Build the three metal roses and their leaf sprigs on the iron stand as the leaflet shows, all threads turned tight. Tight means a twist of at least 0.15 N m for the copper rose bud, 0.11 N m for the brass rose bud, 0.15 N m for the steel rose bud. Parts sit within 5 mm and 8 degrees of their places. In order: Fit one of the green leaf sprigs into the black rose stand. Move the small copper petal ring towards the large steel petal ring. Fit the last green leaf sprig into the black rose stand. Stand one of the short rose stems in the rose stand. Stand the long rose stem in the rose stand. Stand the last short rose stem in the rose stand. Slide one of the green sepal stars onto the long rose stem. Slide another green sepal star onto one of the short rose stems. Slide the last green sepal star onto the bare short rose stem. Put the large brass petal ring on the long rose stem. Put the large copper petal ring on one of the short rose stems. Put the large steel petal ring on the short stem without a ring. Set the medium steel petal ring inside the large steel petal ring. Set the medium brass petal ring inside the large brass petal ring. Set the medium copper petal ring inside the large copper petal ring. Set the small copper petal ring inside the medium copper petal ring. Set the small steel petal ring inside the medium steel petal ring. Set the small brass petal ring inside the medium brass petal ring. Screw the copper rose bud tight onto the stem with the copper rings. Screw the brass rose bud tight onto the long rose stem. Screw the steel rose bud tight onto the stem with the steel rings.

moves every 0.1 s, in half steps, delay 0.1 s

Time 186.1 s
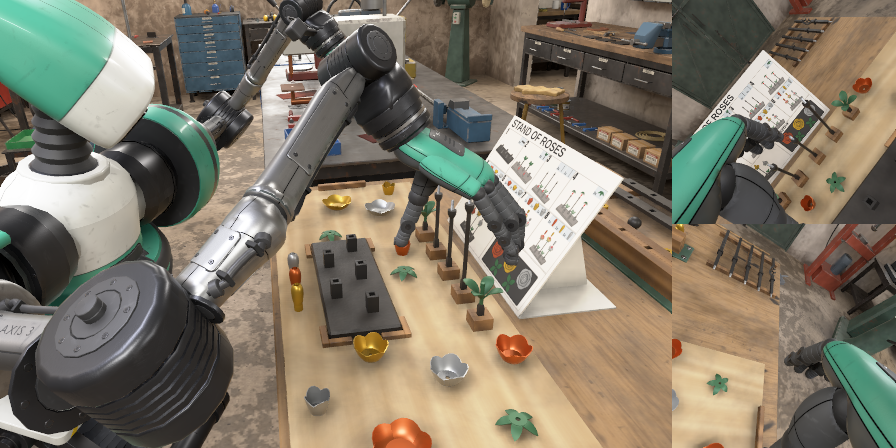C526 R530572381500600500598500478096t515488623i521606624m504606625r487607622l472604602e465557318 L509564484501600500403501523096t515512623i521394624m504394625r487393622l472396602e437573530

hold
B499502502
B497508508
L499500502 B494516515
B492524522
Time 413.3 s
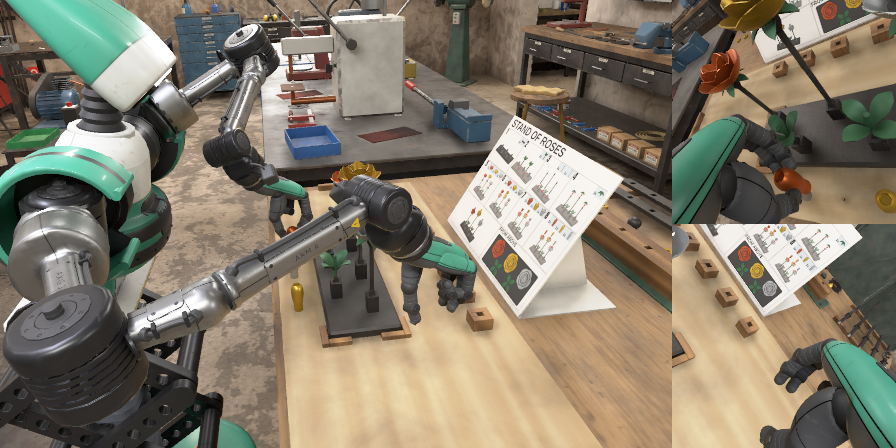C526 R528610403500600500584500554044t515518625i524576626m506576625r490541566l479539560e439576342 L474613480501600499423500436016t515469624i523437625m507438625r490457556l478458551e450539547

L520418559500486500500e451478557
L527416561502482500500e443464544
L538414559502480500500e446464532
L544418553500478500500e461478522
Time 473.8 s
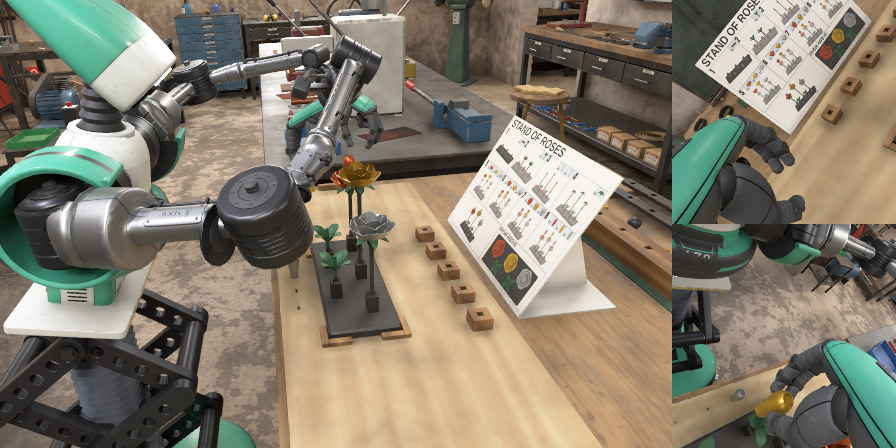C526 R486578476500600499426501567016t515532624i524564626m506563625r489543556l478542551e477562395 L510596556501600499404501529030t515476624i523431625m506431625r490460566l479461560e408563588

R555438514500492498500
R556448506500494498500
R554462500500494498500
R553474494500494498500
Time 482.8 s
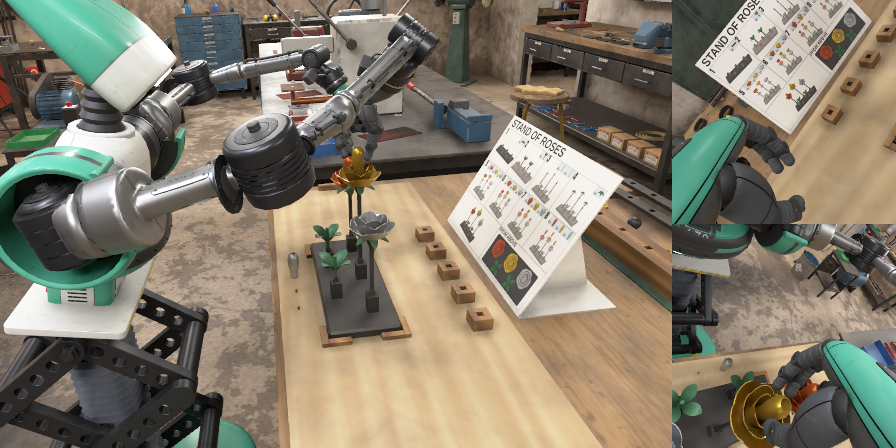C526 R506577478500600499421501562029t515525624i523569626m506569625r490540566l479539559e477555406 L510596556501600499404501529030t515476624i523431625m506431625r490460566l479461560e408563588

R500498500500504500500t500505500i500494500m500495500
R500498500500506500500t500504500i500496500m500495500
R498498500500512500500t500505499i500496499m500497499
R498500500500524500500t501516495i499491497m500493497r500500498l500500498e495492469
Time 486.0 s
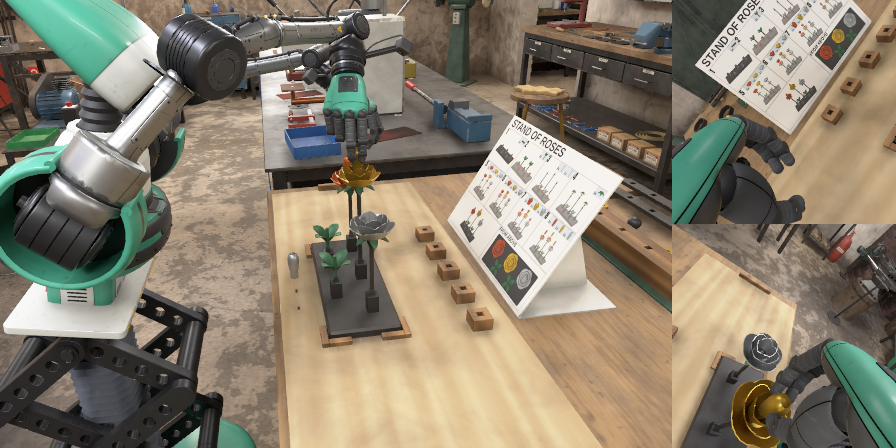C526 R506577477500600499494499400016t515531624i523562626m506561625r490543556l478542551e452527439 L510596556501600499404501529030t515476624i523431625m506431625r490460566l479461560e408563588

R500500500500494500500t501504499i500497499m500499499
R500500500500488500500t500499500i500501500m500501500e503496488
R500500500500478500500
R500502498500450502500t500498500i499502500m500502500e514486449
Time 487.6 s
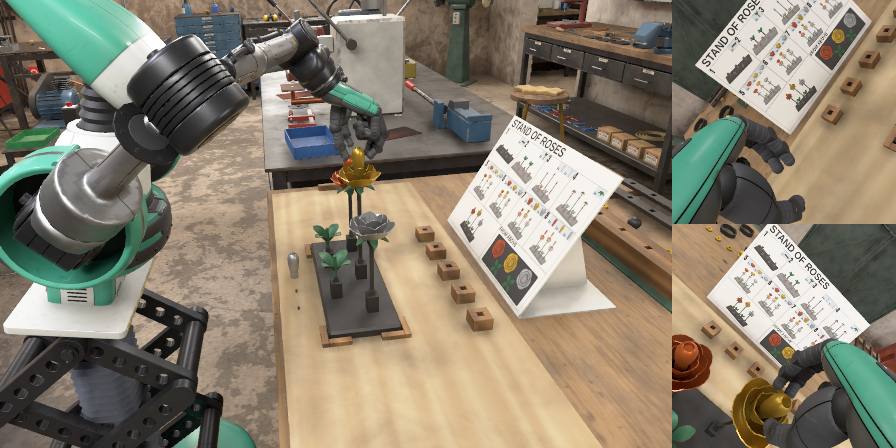C526 R506577478501600498589500547030t515525624i523569625m506569625r490540565l478540559e462535382 L510595556501600499404501529030t515476624i523431625m506431625r490460566l479461560e408563588

R502502498500400502500
R502502500500398502500
R502500500500398502500e537558514
R502502500502398504500
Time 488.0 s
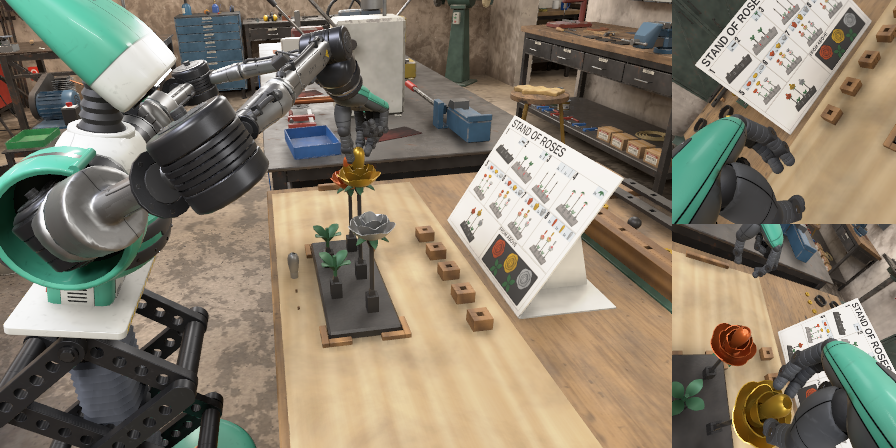C526 R506577478501600498535501594030t515525624i523569625m506569625r490540566l479539560e468547379 L510595556501600499404501529030t515476624i523431625m506431625r490460566l479461560e408563588

R500500500500396504500
R500502502500396502500e536536570
R500502502500396502500
R498502502498396502500e523508601
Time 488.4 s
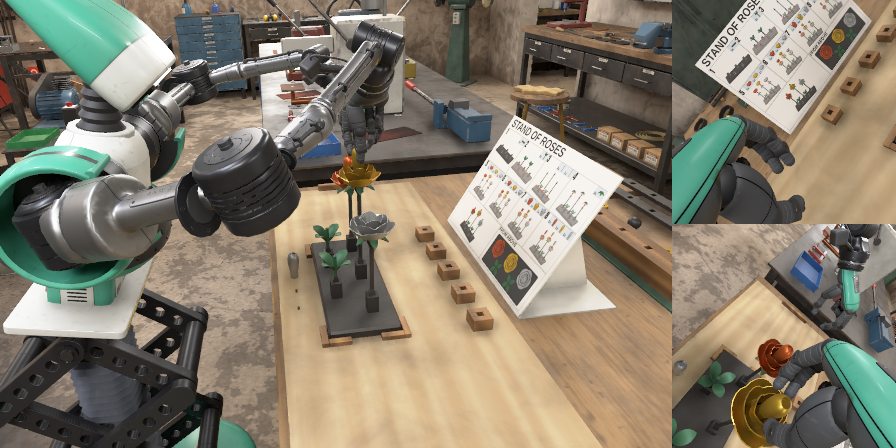C526 R506577478502600499464501593030t515525624i523569625m506569625r490540566l479539560e475555392 L510596556501600499404501529030t515476624i523431625m506431625r490460566l479461560e408564588

R498500502498404504500
R496498502498438502500e504490573
R496502500498474502500
R498500498
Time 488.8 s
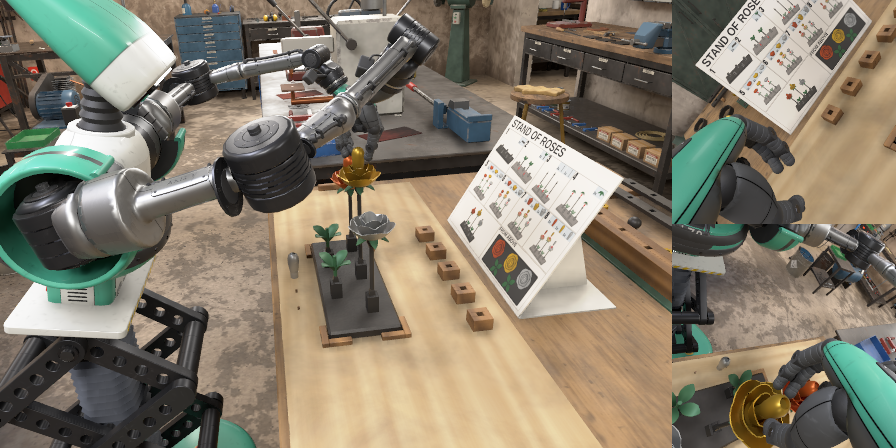C526 R506577478501600499420501561030t515525624i523569625m506569625r490540566l479539560e477554406 L510596556501600499404501529030t515476624i523431625m506431625r490460566l479461560e408563588

hold
hold
hold
R500498502500502500500t500505500i500496500m501496500
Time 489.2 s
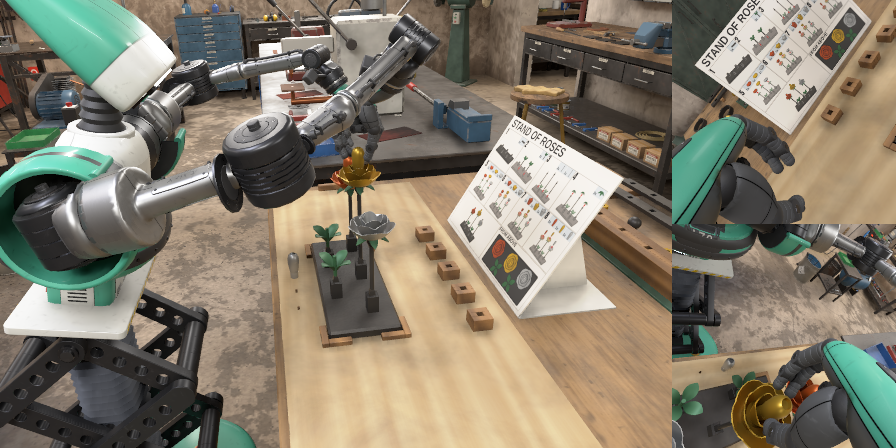C526 R506577478500600499420501560030t515525624i523569625m506569625r490540566l479539560e477554407 L510596556501600499404501529030t515476624i523431625m506431625r490460566l479461560e408563588

R502498500i500491500
R502498500500504500500t500505500i500496500m500496500
R500500500500506500500t500504500i500496500m500496500
R498500500500512500500t500505499m500498500
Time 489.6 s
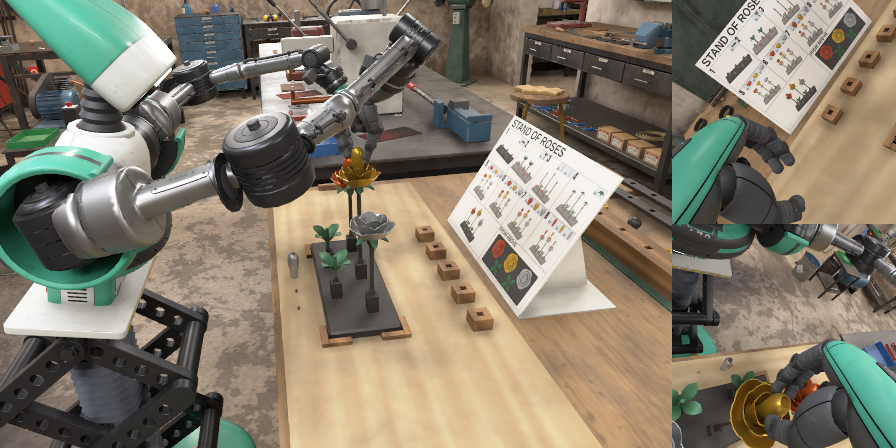C526 R506577478500600499421501562020t515529625i524564625m506564625r490540566l479539560e477554406 L510596556501600499404501529030t515476624i523431625m506431625r490460566l479461560e408563588

R498500498500524500500t501518494i499490497m500493497r500500498l500500498
R498500498500556500500t503530487i498485494m499487493r500500497e493498435
R500500500500590500500t504528488m499487494l501500497 Le498496500
R498498498502608500500t505527490i497485495r500500497
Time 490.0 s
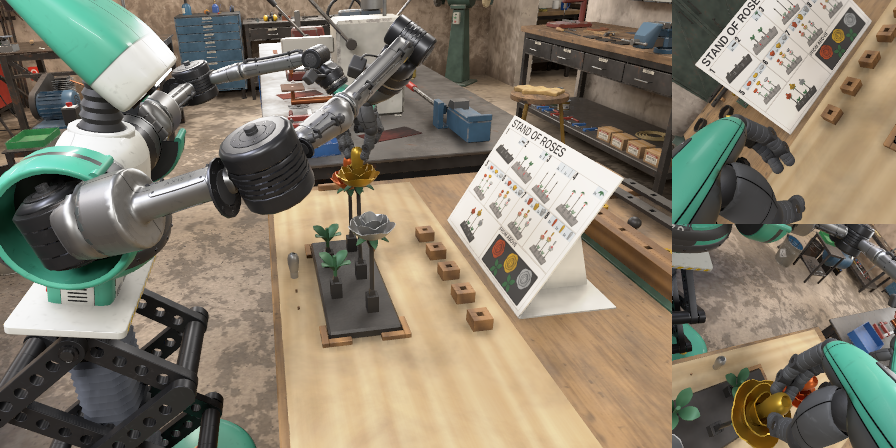C526 R506577478500600498442502581015t514532624i524562625m506562624r490540563l479539558e475553395 L510596556501600499404501529030t515476624i523431625m506431625r490460566l479461560e408563588

R498498500502612498500t505525490r500500497l501500497
R498498500502614498500t505524490i497486495m500489495e456458425
R500498502502614500500t504522492i497487496m500490496r500500497l500500498
R500498502502612500500t504520493i497488496m500491497l500500498e453432473
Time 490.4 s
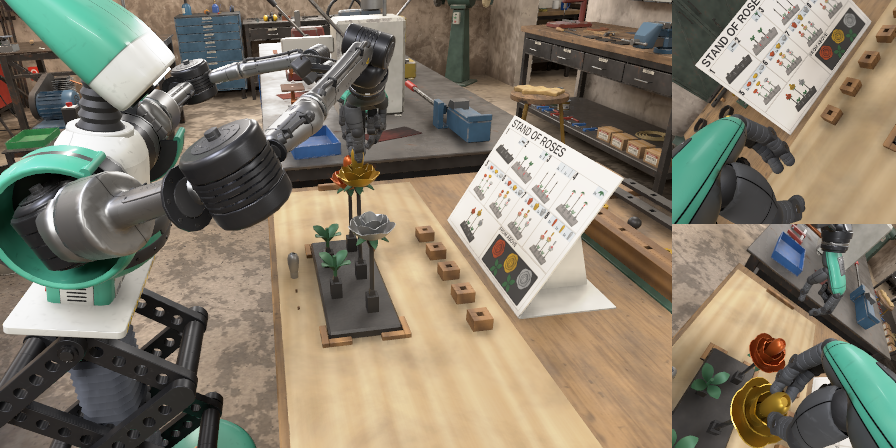C526 R506577478500600498518502598015t514532624i524562625m506562624r491540560l480539555e467545380 L510596556501600499404501529030t515476624i523431625m506431625r490460566l479461560e408563588

R498498502502612498500t504519494m499492497r499501497
R498500500500612498500t504517494i498489496l500501498
R498500500500614498500m500493497e464422552
R500500500500614498500t504516495i499490497r500501499l500501499
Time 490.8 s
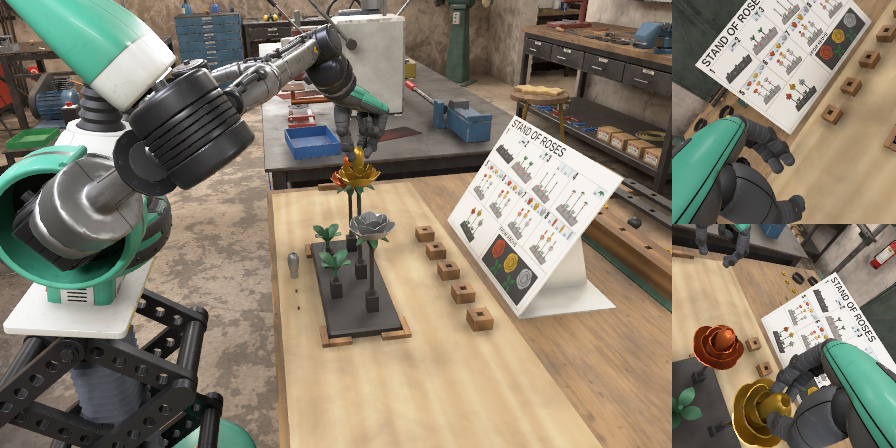C526 R506577478499600499582501557016t515532624i524562625m505562624r490541557l479540552e459531383 L510595556501600499404501529030t515476624i523431625m506431625r490460566l479461560e408563588

R502500500498614498500t503517495i498489497l500501499e474434594
R502500500498614500500t503519494m500493497r500502499
R500500500498614500500e498478608
R500500500498614500500t504518494l500501500
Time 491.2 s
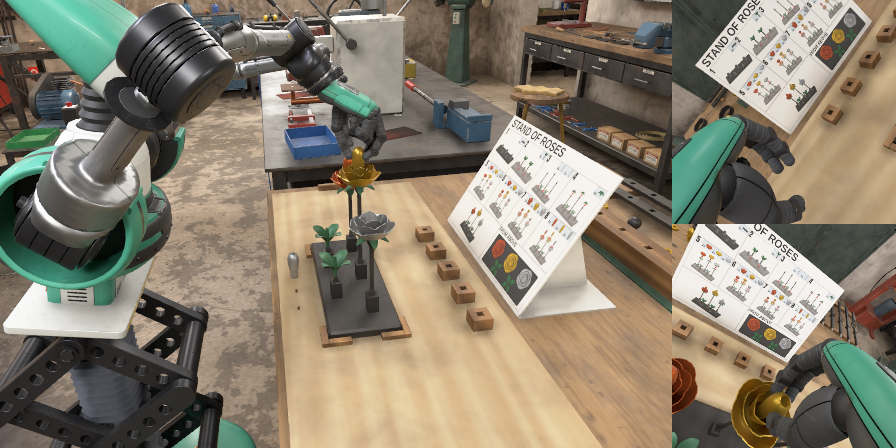C526 R506577478500600500598500480016t515531624i524562625m506562624r490542556l478541551e456521403 L510595556501600499404501529030t515476624i523431625m506431625r490460566l479461560e408563588

R500500500498614500500
R500500500498614500500t503516495m500494498
R498500500498610500500e522544589
R498502500498600502500e509538581
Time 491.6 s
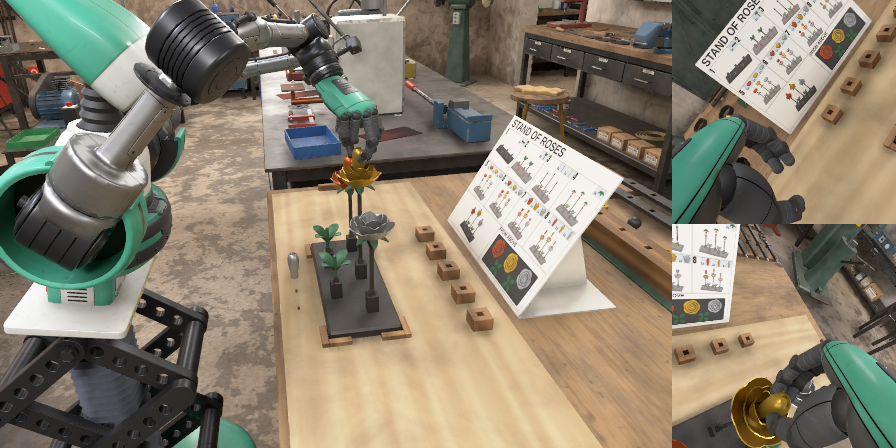C526 R506577478501600499554499416016t515531624i524562626m506562625r490543556l478542551e458526423 L510596556501600499404501529030t515476624i523431625m506431625r490460566l479461560e408563588

R498502498500588502500e478512586
R498502500500572502500t503515495i498490497e456498588
R498500502500544500500m500495498
Re487502525
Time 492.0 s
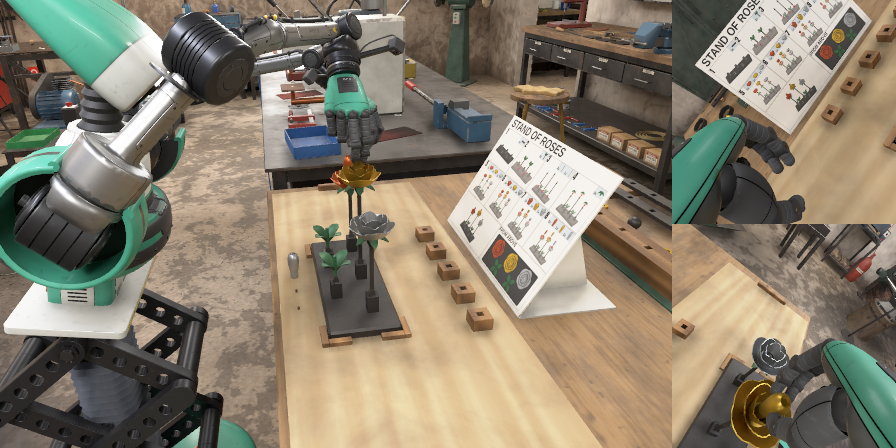C526 R506577477500600499499499400016t515531624i523562626m506562625r490543556l478542551e453527438 L510596556501600499404501529030t515476624i523431625m506431625r490460566l479461560e408563588

Rt503516495
hold
Rt503517494i499489496m500494497
Rt502512497i499492498m500496499
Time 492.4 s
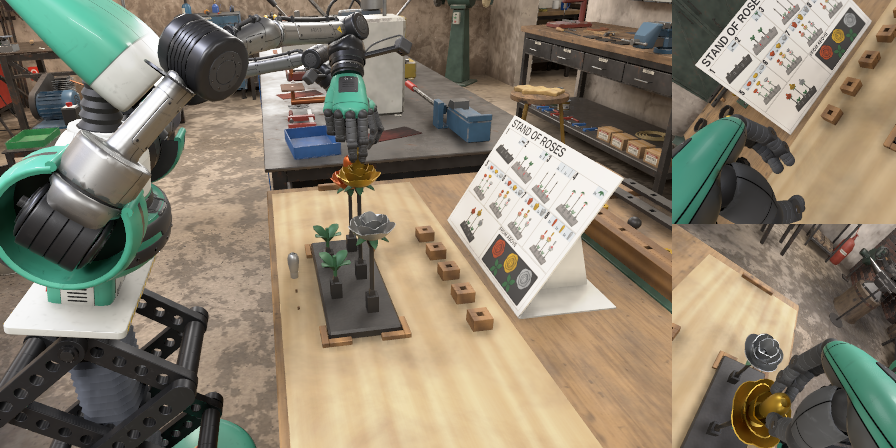C526 R506577477500600499496499400016t515531624i524562625m506562625r490543556l478542551e453527439 L510596556501600499404501529030t515476624i523431625m506431625r490460566l479461560e408563588

R500500500500498500500t501504499i499498499m500499499
R500500500500494500500t500499500i499501500m500501500
R500500498500488500500t500499500i499502500m500502500e503496488
R500500498500476500500t500498500i500502500m500502500e507492475
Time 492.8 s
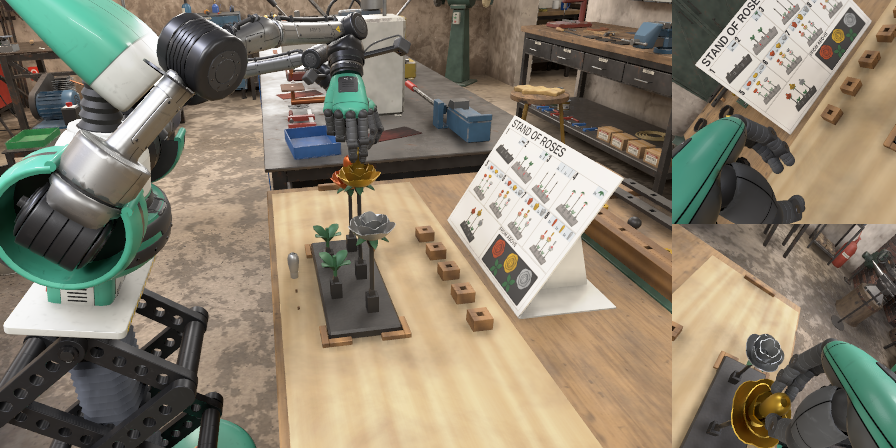C526 R506577477500600499500499400020t515529624i523564626m506563625r490543556l478542551e453527438 L510596556501600499404501529030t515476624i523431625m506431625r490460566l479461560e408563588

R500502498500446500500t500498500i500502500m500502500e516486443
R500500500500416500500t500496500i500505500m500504500r500499502l500499501e530488413
R498498500500402500500i500504500r500500504l501498503
R500496498500398500500m500503501r500499503l501498506e517490401
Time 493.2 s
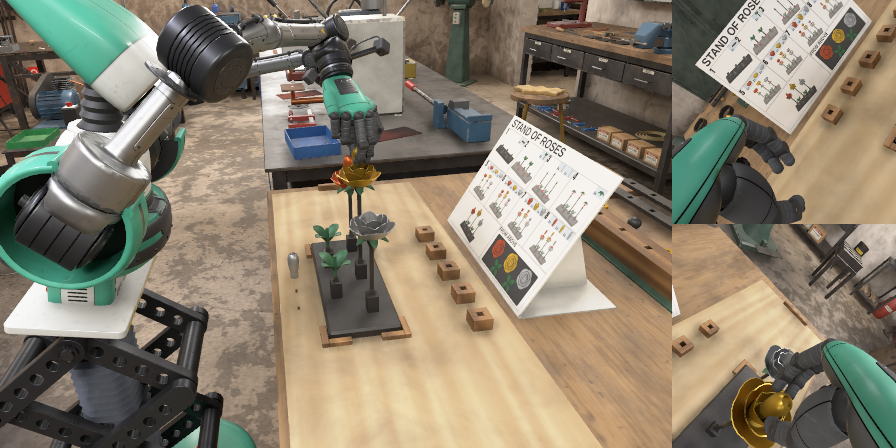C526 R506578478500600499550499413028t515526624i523569626m506567625r490542558l478541552e457524423 L510595556501600499404501529030t515476624i523431625m506431625r490460566l479461560e408563588

R498498500500398500500r500498506
R500500500500398500500l500500502
R500500500500398500500r500499505l500500502e503508402
R500500500500398500500r500500502
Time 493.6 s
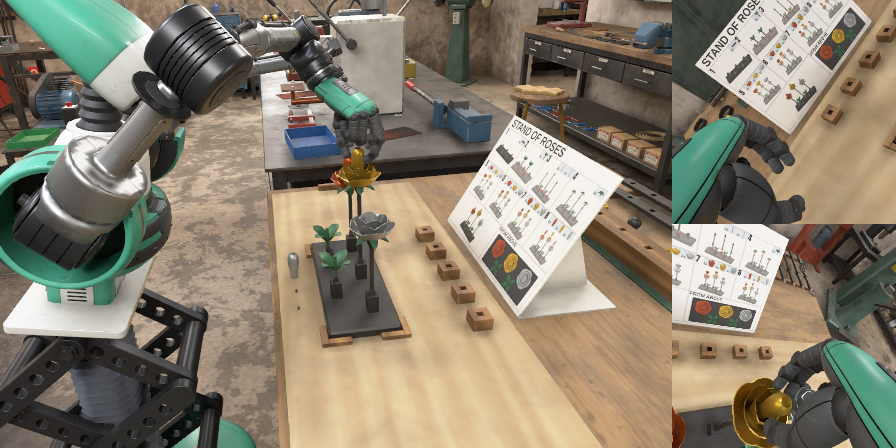C526 R506578478500600498595499469029t515525624i523569626m506569626r490540564l478540557e459524403 L510596556501600499404501529030t515476624i523431625m506431625r490460566l479461560e408563588

R498498500502400500500r500500502l500500502
R500498498502400500500e510542409
R500500498500398500500
R500500500500398502500
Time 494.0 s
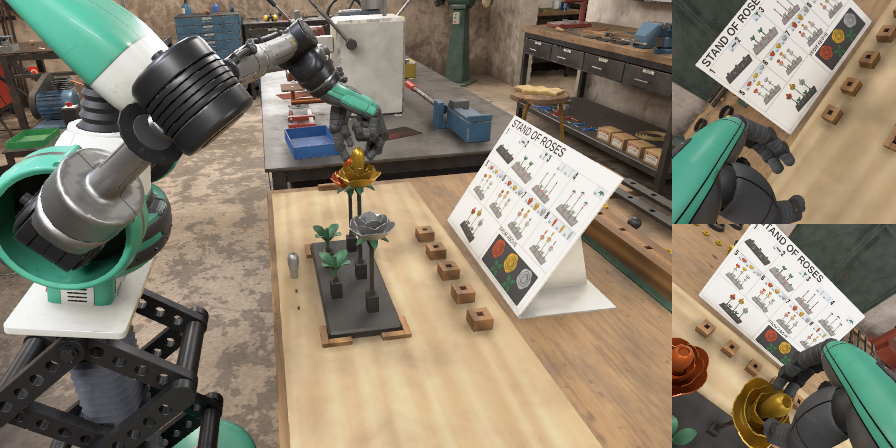C526 R506577478501600498591500540029t515525624i523569626m506569626r490540566l478540559e462532385 L510595556501600499404501529030t515476624i523431625m506431625r490460566l479461560e408563588

R500502500500398502500e521564454
R502502498502398502500
R502502498502400502500
R502500500502400504500
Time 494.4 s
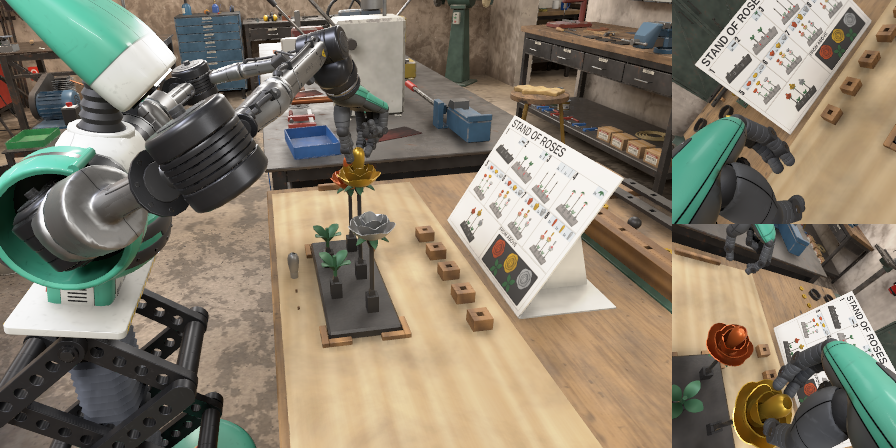C526 R506577478501600498542501591029t515525624i523569626m506569626r490540566l478540559e467546378 L510596556501600499404501529030t515476624i523431625m506431625r490460566l479461560e408563588

R502500502500398504500e536548538
R500502502500396502500
R500502502500396502500
R500500500500398502500e531522588
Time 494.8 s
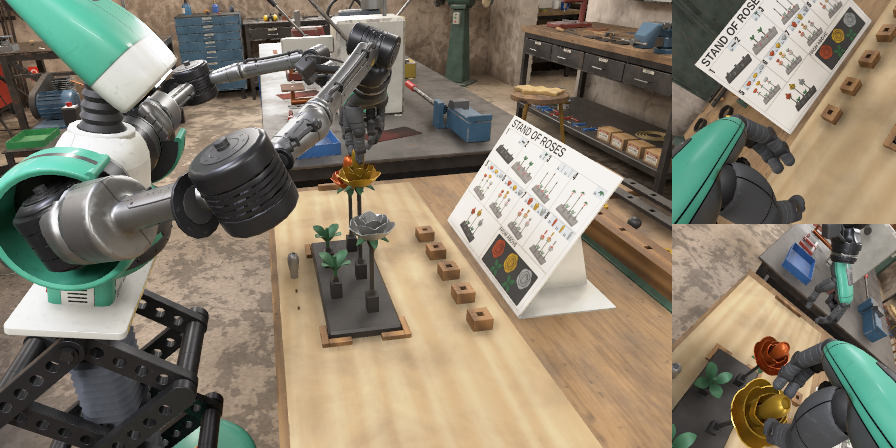C526 R506577478501600499470501595029t515525624i523569626m506569626r490540566l478540559e474555389 L510596556501600499404501529030t515476624i523431625m506431625r490460566l479461560e408563588

R498500500498398502500
R498500502498406502500e509492602
R498502502498440502500
hold
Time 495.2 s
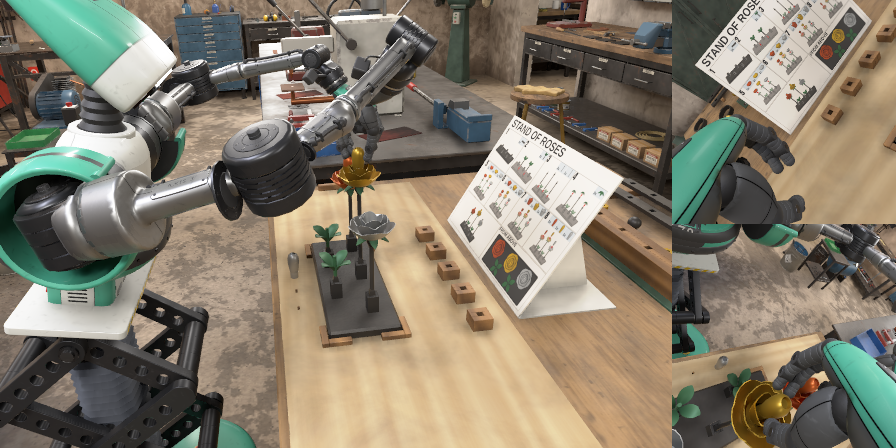C526 R506577478500600500421501561029t515525624i523569626m506569626r490540566l478540559e477555406 L510596556501600499404501529030t515476624i523431625m506431625r490460566l479461560e408563588

R498500498
hold
R498498500500500500500
Ri500499500m500499500
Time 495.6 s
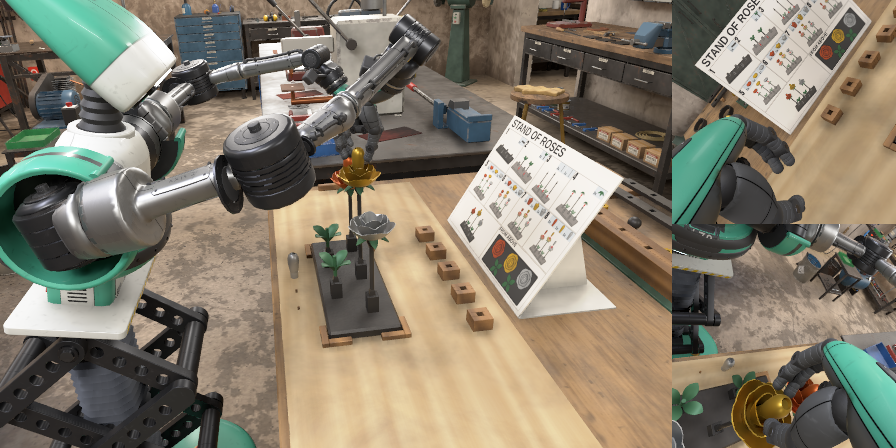C526 R506577478500600499420501560029t515525624i523569626m506569626r490540566l478540559e477555407 L510596556501600499404501529030t515476624i523431625m506431625r490460566l479461560e408563588

R500500502t500504500i500494500m500494500
R502500500500502500500
R502500500500504500500t500504500i500494500m500494500
R500498500500504500500t500504500i500496500
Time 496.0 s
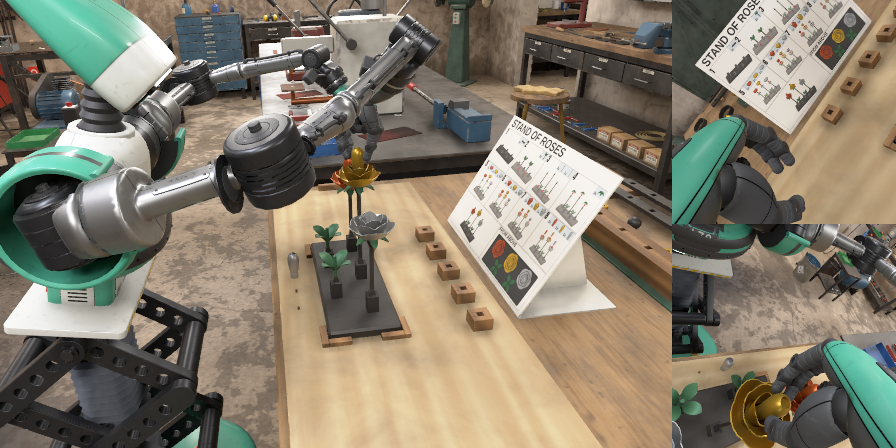C526 R506577478500600499421501561020t515528624i523563626m506563626r490540566l478540559e477555407 L510596556501600499404501529030t515476624i523431625m506431625r490460566l479461560e408563588

R498498500500508500500t500501500i500499500
R498498500500516500500t501513497i499494498m500494497r500500498l501500499
R498500498500544500500t502523492i498489496m499489495r500500497l501500497
R500500498500578500500t503524491i498489495m499489494r500500497e487490416
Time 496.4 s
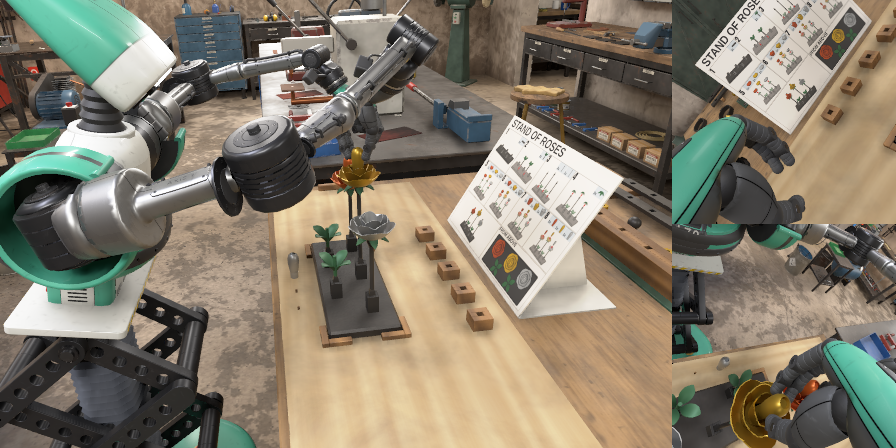C526 R506577478500600499431501572017t515530624i523561625m506561625r490540564l479540558e477555402 L510596556501600499404501529030t515476624i523431625m506431625r490460566l479461560e408563588

R500498498502602500500t503522492i499488496m499489495r500500497l501500498
R498498498502612498500t503519494i499488497m500490496r500500497l500500498
R496498500502614500500r500500497l500500498e459466415
R498498502502614500500t503518494i497489496r500500497l500500498
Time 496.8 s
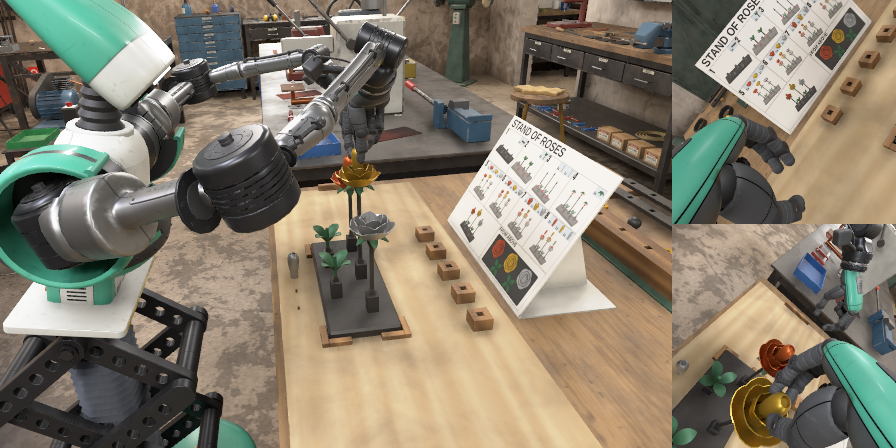C526 R506577478500600498499502600015t515531624i525561626m506560625r490540561l479540555e471550383 L510596556501600499404501529030t515476624i523431625m506431625r490460566l479461560e408563588

R500500502502612500500t503516495i497491497m500492497r500500497l500501498e454436463
R498498500502612498500t503513496i498493497m500494497l500501498
R498498500500612498500t503512497i499493498m500495498r500501498l500501498
R498500500500614498500t502511497i499493498e465422542
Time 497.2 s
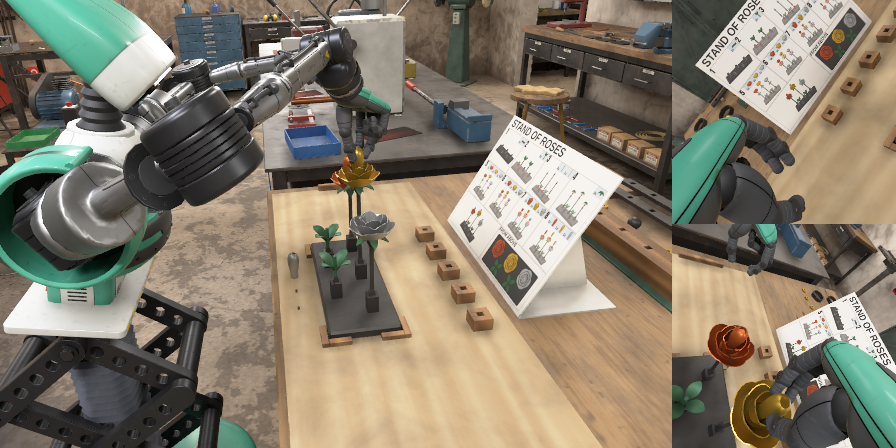C526 R506578478500600499571501571016t515530624i524561625m506560625r490540558l478541552e462537380 L510595556501600499404501529030t515476624i523431625m506431625r490460566l479461560e408563588

R500500502500614500500t502512497i498493498l500501499
R500500500500614500500r499501499e474432586
R502500500498614500500
R502498498498614498500
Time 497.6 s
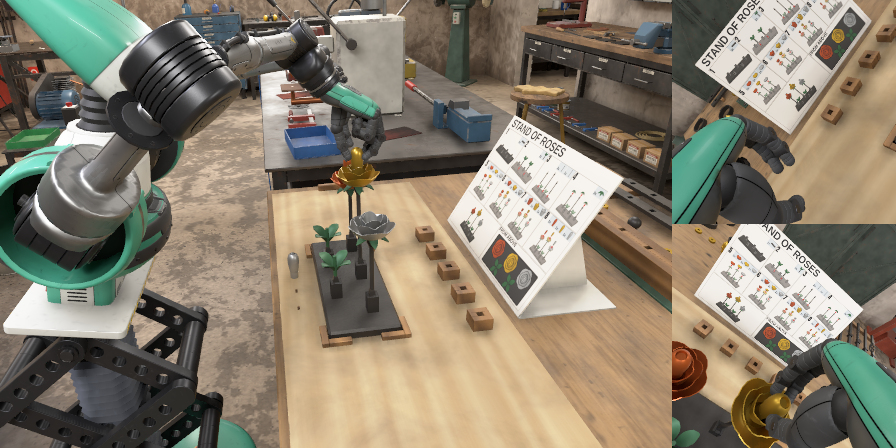C526 R506577478500600500600500498017t515530624i524561626m506560625r490541556l478542551e457524395 L510595556501600499404501529030t515476624i523431625m506431625r490460566l479461560e408563588

R500500500498614498500t503513497r500502499e504490609
R500500500498614500500
R500500500498614502500
R500500500498614502500
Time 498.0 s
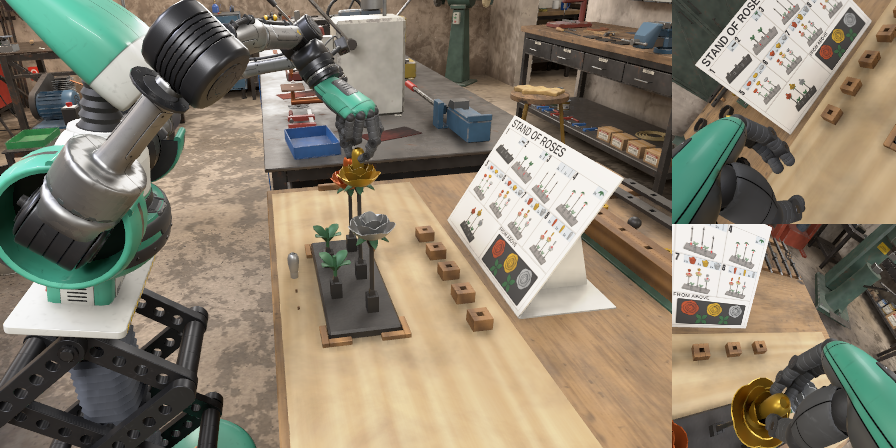C526 R506577478500600500568500427016t515530624i524561626m506560625r490543556l478542551e458524416 L510596556501600499404501529030t515476624i523431625m506431625r490460566l479461560e408563588

R498500500498606500500t503511497
R498502498498592502500m500495499e486518587
R498502498498582502500t502510497i499494498m500496499e457500594
R498498502500554500500e460498572
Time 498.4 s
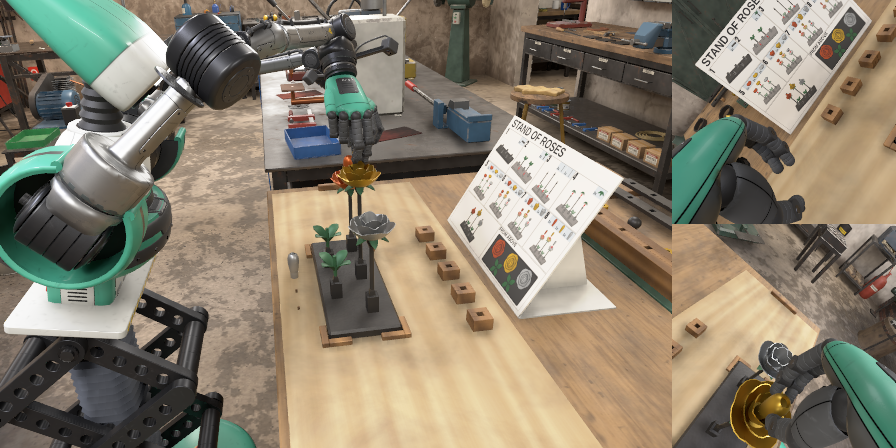C526 R506578477500600499507499400017t515529624i524561625m506560625r490543556l478542551e455527434 L510596556501600499404501529030t515476624i523431625m506431625r490460566l479461560e408563588

R498498504500524498500
Rt502512497i498493498m500496498
hold
Rt502513497m500495498
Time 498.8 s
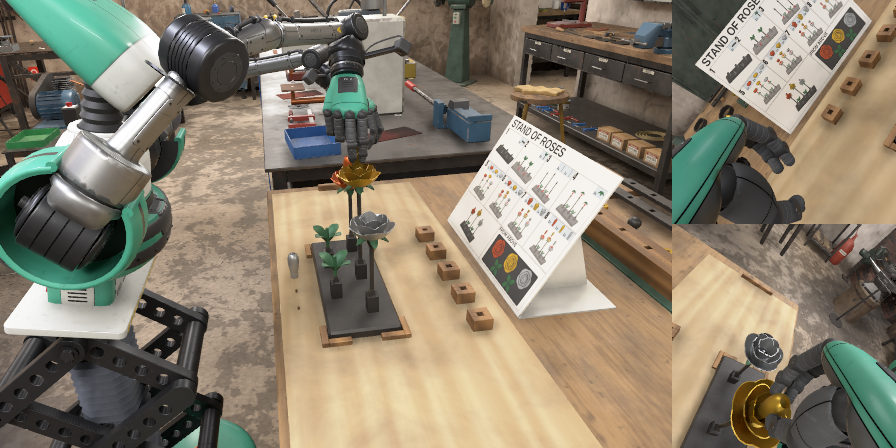C526 R506577477500600499496499400017t515530624i524561626m506560625r490543556l478542551e453527438 L510596556501600499404501529030t515476624i523431625m506431625r490460566l479461560e408563588

Rt502513496
Rt501508498i499495499m500497499
R500500500500498500500t500501500i500499500m500499500
R500500498500494500500t500499500i500501500m500501500
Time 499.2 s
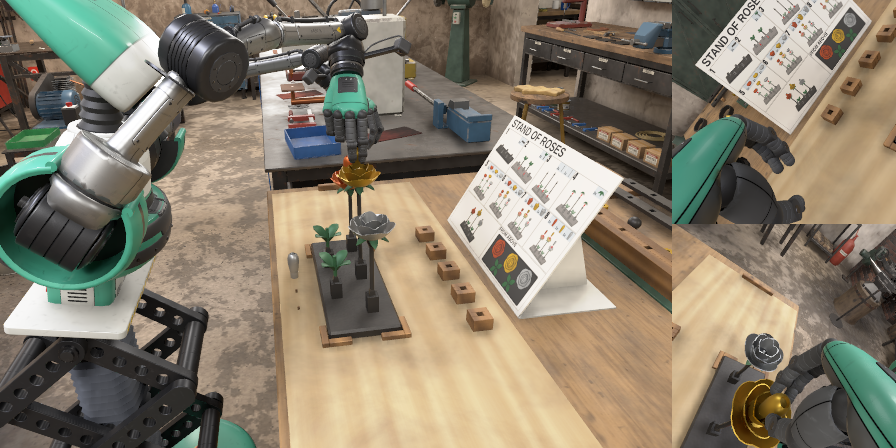C526 R506577478501600498497498400018t515529625i524562626m506561625r490543556l478542551e453527438 L510596556501600499404501529030t515476624i523431625m506431625r490460566l479461560e408563588

R500500498500486500500t500498500i500501500m500502500e504494486
R500500500500468500500t500498500i500502500m500503500e507488471
R500502498500434502500t500498500i500503500m500503500e519484434
R500500498500404500500t500496500i500506500m500506500r500498502l500499502e531488403
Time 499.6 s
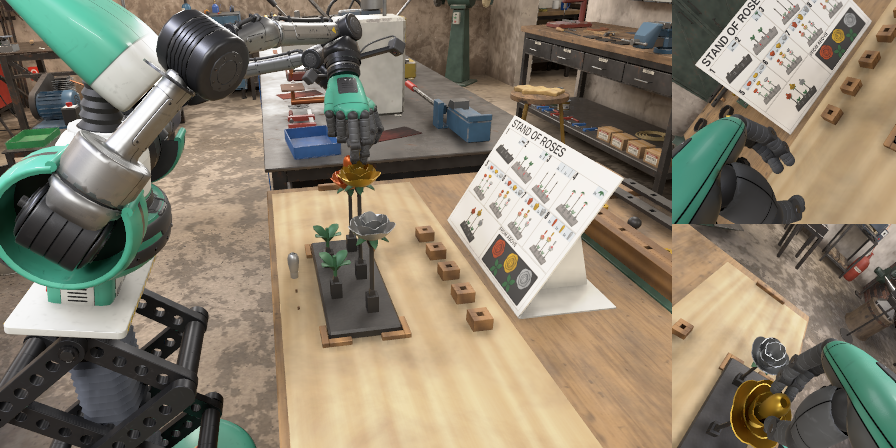C526 R506578477500600498522498402023t515527625i524565626m506564626r490543556l478542551e455525432 L510596556501600499404501529030t515476624i523431625m506431625r490460566l479461560e408563588

R500498498500390500500t500498500r500499504l501498503
R500498500500388500500r500497505l501498506e516494393
R498496500500390500500r500499506
R498500500502390500500l500500503
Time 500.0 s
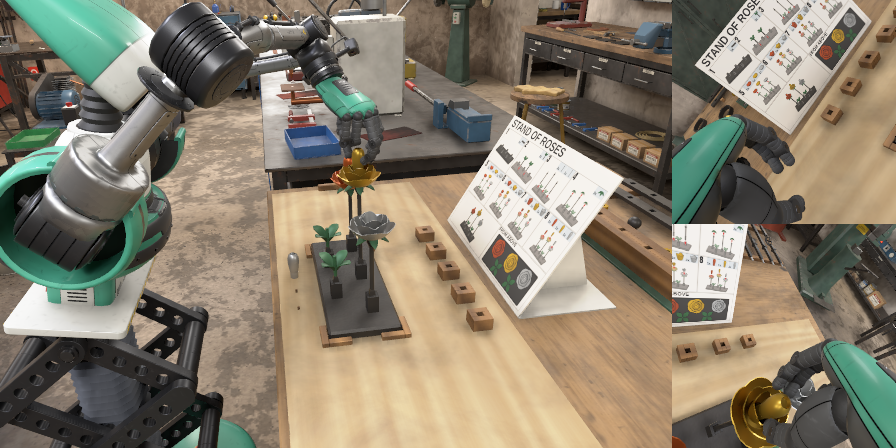C526 R506578478500600498585499447030t515524625i524569626m506569626r490540562l479539557e459524410 L510596556501600499404501529030t515476624i523431625m506431625r490460566l479461560e408563588

R500500500502388500500r500501503l500500502e506518390
R500500500500388500500i500499500r500500502l500500502
R500500500500388500500r500500502
R500502498500390500500e515560415
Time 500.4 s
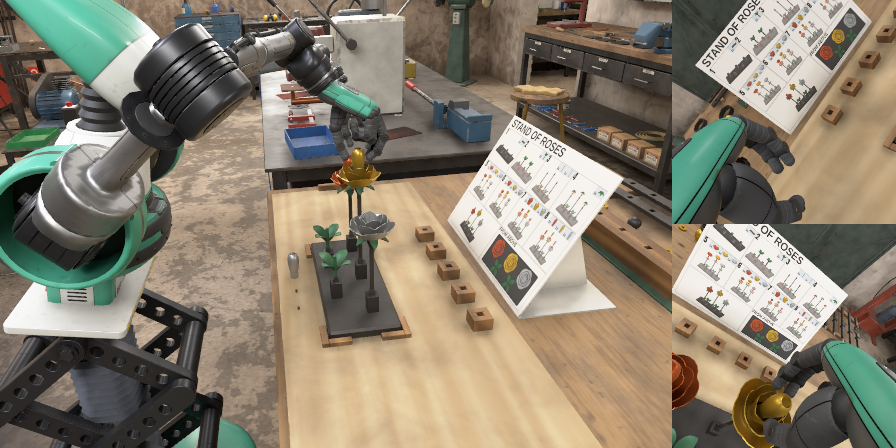C526 R506577478501600498597500524030t515524625i524569626m506569626r490540565l478539559e461530388 L510595556501600499404501529030t515476624i523431625m506431625r490460566l479461560e408563588

R502502498502390502500
R500500500502388502500
R502500500502388502500e529570477
R502500500500388502500
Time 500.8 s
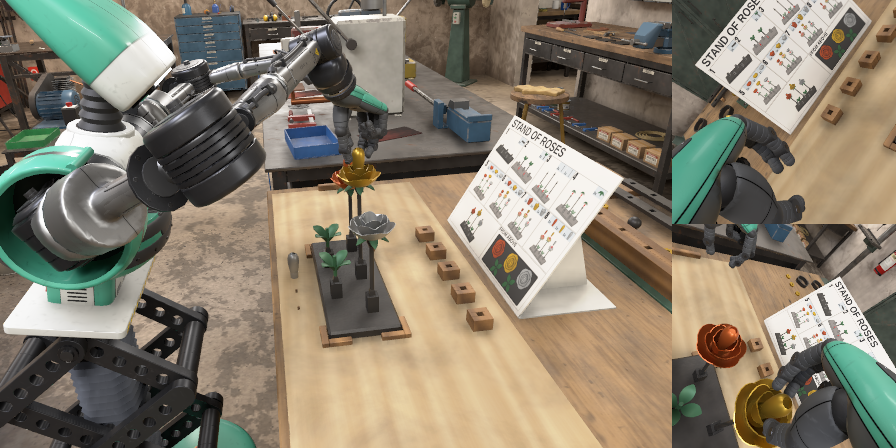C526 R506577478501600498551501586030t515524625i524569626m506569626r490540566l478540559e466544378 L510596556501600499404501529030t515476624i523431625m506431625r490460566l479461560e408563588

R502502500500388502500
R500502500500388504500e541548551
R500502500500388504500
R498500502500388504500
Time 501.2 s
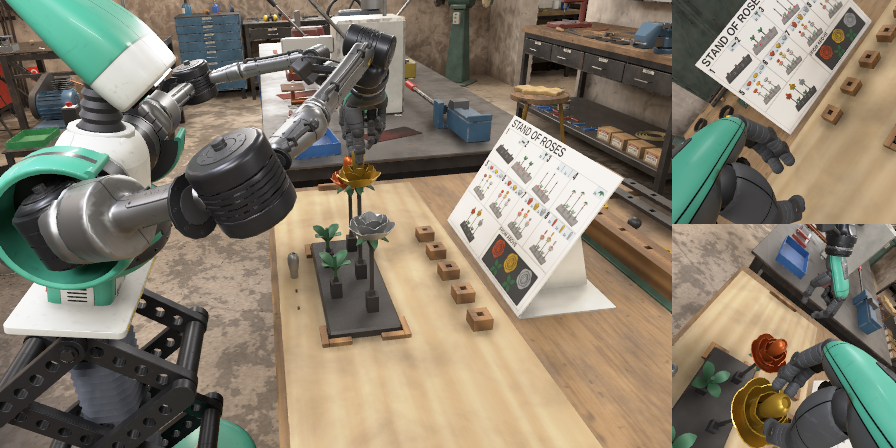C526 R506577477502600499474502597030t515524625i524569626m506569626r490540566l478540559e474554388 L510596556501600499404501529030t515476624i523431625m506431625r490460566l479461560e408563588

R498502502500388504500e526512610
R498502504500404504500e513494604
R498500504498444502500
R496498502498480502500
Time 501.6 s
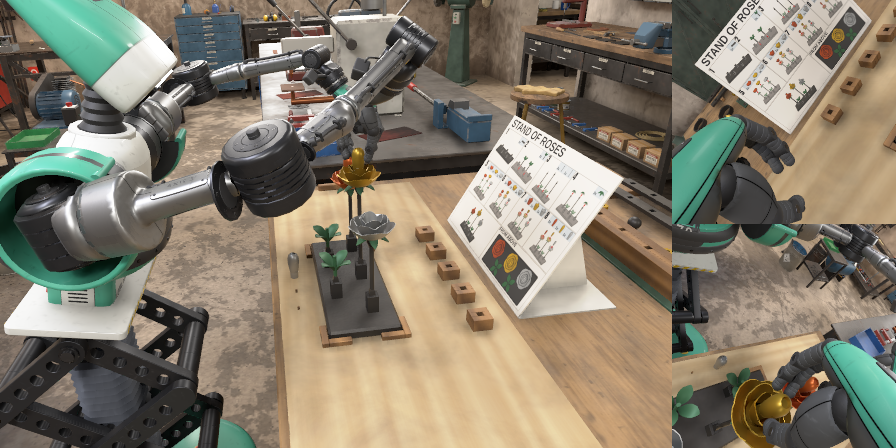C526 R506577478501600500422501562029t515524625i524569626m506569626r490540566l478540559e477555405 L510596556501600499404501529030t515476624i523431625m506431625r490460566l479461560e408563588

hold
R498500498
hold
Rt500503500i500496500m500498500
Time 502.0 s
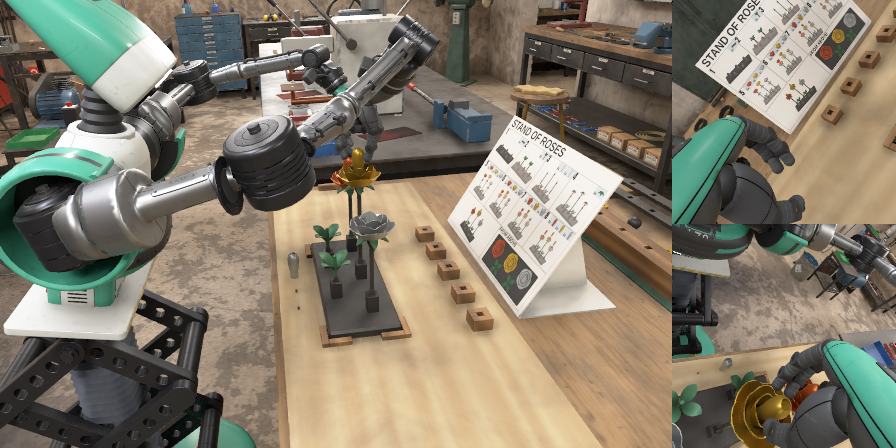C526 R506577478500600499421501561029t515524625i524569626m506569626r490540566l478540559e477555406 L510595556501600499404501529030t515476624i523431625m506431625r490460566l479461560e408563588

R500500500t500506500i500492500m500494500
R502498500500502500500i500493499
R502498500500504500500t500505500m500494500
R500500500500504500500t500507498i499495498m500497498
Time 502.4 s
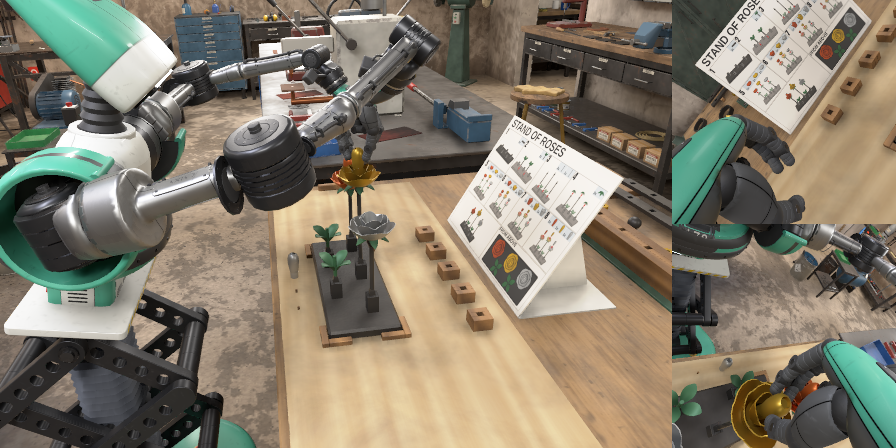C526 R506577478500600499422501562019t515529625i524562626m506563626r490540566l478540559e477555406 L510596556501600499404501529030t515476624i523431625m506431625r490460566l479461560e408563588

R498500500500510500500t501515495i498491498m500495497r500500497l500500498
R498500500500520500500m500495497l501500497
R498498498500550498500t502514496m500494498r500500497
R498498498500584498500r500500497l501501498e484492408
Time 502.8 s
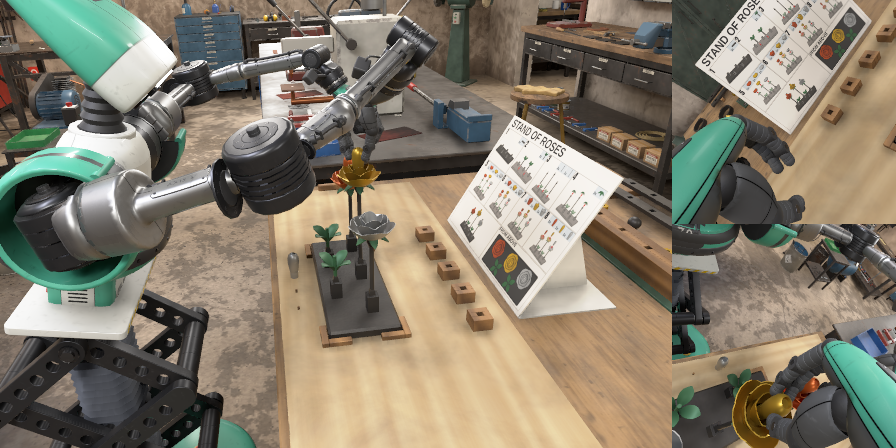C526 R506578478500600499434501575017t514530624i524561626m506562625r490540563l479540557e477555401 L510596556501600499404501529030t515476624i523431625m506431625r490460566l479461560e408563588

R498498498502606500500l500500498
R498498498502612500500t503515495i499492497r500500497l500500498e462468405
R500498500502614500500l500500498
R498498502502614498500r500501497l500501498
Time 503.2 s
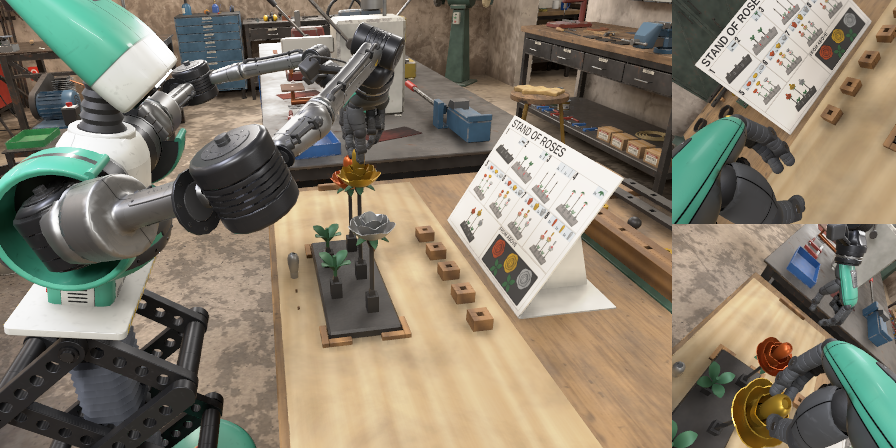C526 R506578478500600498505502600016t514530624i524560626m507562625r490540559l479540554e470549382 L510595556501600499404501529030t515476624i523431625m506431625r490460566l479461560e408563588

R498498502502612498500l500501498e455436471
R498498502502612500500t504516495m499493497r500501498l500501498
R500498500502614500500i498491497l500501498
R500498500500614498500e466420549
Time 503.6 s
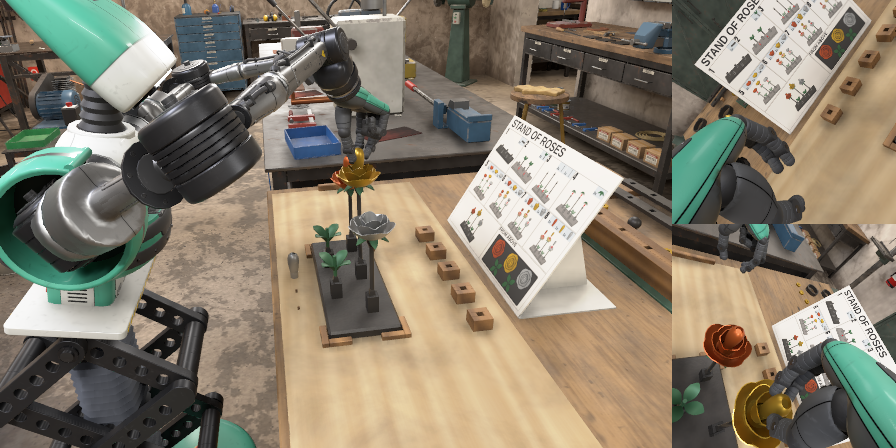C526 R506578478499600499575501566016t514530624i524560625m506562625r490541557l478541552e462536380 L510596556501600499404501529030t515476624i523431625m506431625r490460566l479461560e408563588

R500498500498614498500t504517495r499501499
R500498500498614500500e476434590
R500498500500614500500
R500498500498614498500
